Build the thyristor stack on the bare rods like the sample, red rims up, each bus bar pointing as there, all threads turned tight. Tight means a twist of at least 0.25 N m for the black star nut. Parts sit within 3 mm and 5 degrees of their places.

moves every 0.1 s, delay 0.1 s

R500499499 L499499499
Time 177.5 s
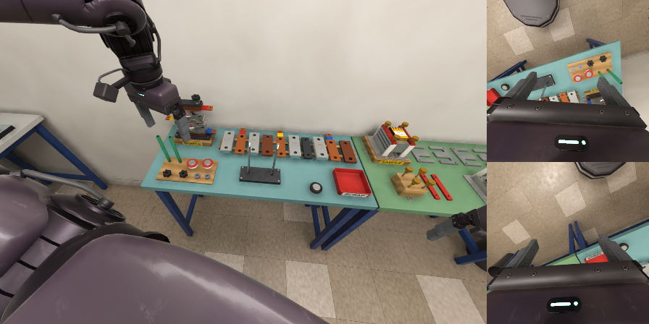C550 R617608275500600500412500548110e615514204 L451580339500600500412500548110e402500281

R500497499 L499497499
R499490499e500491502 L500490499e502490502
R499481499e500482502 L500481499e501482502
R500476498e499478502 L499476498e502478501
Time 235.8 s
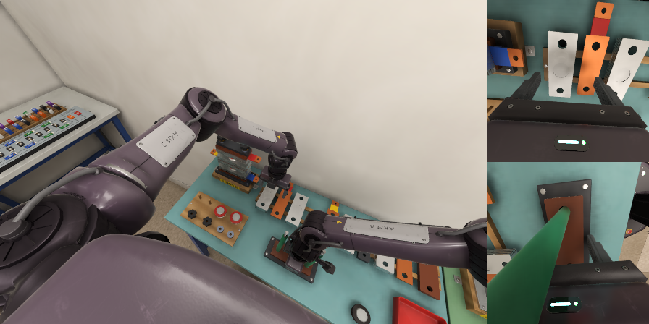C550 R544690288505600506451508413067e595573262 L530677352500600500587500451097e475562330

hold
hold
hold
R500486499
R500470499
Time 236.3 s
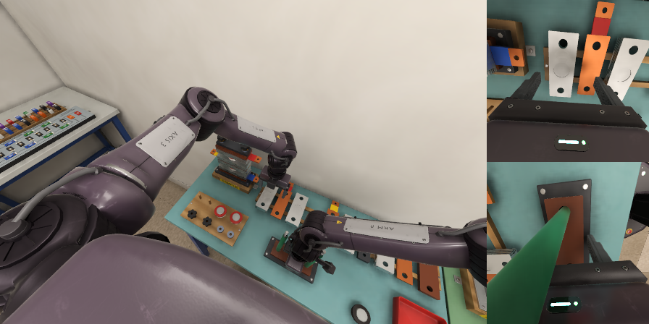C550 R544690288505600506451508413067e595573262 L530677352500600500587500451097e474561331

R499458499
R499450498499500501500e511470497
R499446499497500502500e511467496
R500447499495499503500e511467494
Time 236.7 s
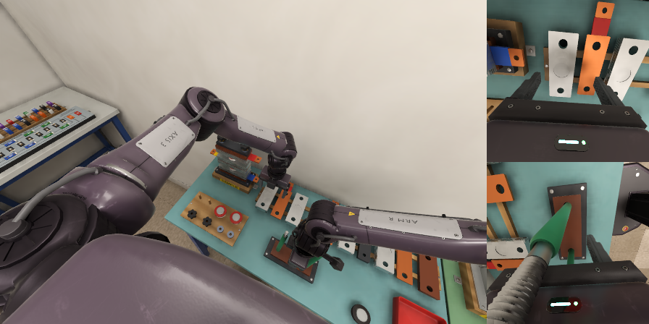C550 R544672288504600506451507413067e599563261 L530677352500600500587500451097e474562330

R502447498495494502500
R506447497497488501500
R515451494498484500500
R526458492499482500489
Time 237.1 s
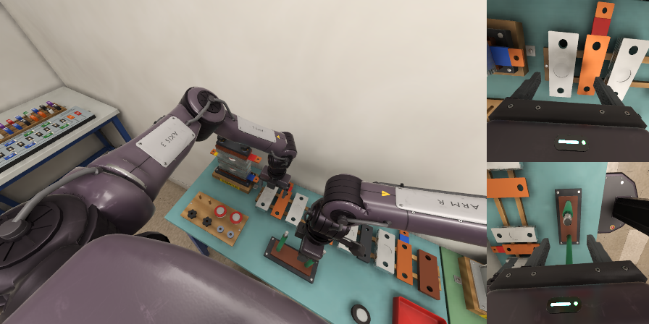C550 R546649288501600501460501408067e604548257 L530677352500600500587500451097e474561330

R538470491500482500500
R547483490500482500500e525486458 L500499499
R552495490500482500500e521492458
R552504492500482500500e517498462
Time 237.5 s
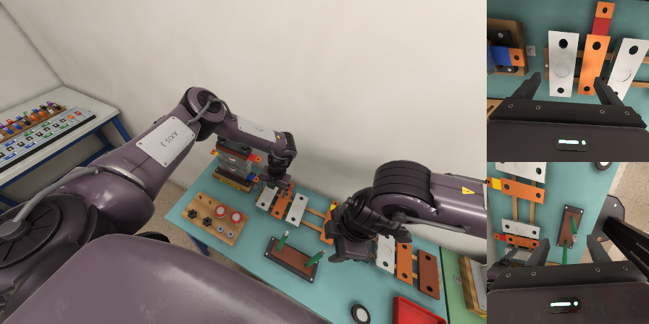C550 R562635284500600500486501401063e614538241 L530677352500600500587500451097e474562331

R551511493500481500500
R550515494500481499500
R549519495500482499500
R547521497500482499500
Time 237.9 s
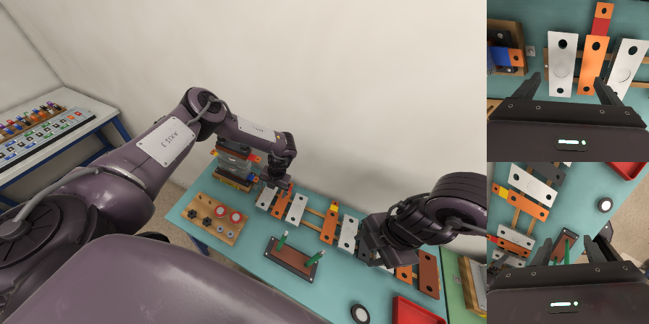C550 R585639281500600500515500401056e621539225 L530678352500600500587500451097e474562331

R546523498500481499500e505514487
R546525499500481499500e504516491
R545526501500481500500e503519495
R543527502500482500500
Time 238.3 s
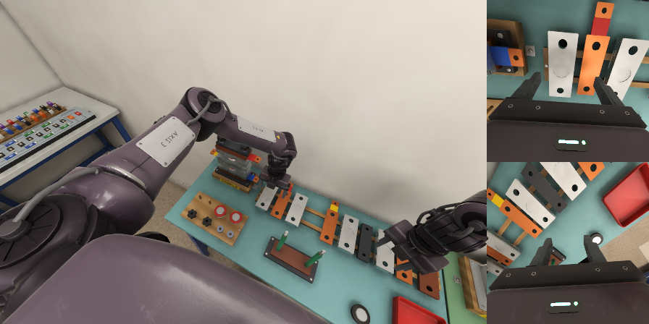C550 R606650281500600500542500409056e623545218 L530677352500600500587500451097e474562331

R543528502500482499500
R542529504501481499500e499516513
R541530506501481499500e497519518
R539531507500482500500
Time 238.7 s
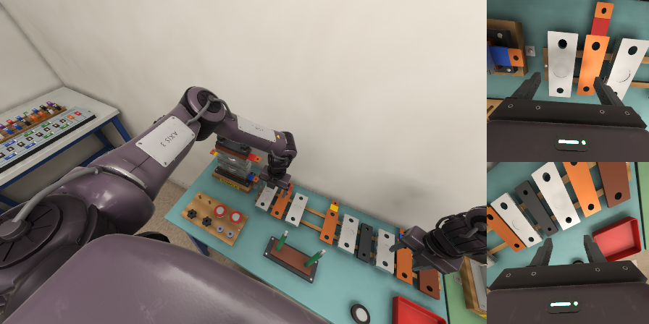C550 R628665282500600500568500427056e623554221 L530677352500600500587500451097e474562331

R537529508500482500500e491522528
R534527508501483499500e490526526
R525522506501487499500e489522523
R516514505501492499500e491519520
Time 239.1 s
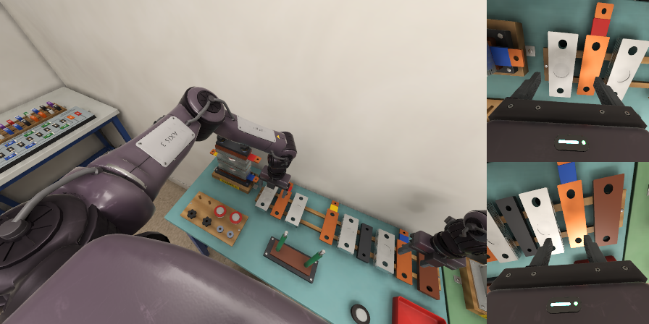C550 R643677285500600500583500445056e620561229 L530677352500600500587500451097e474561331

R507506502500496499500e493513512
hold
hold
hold
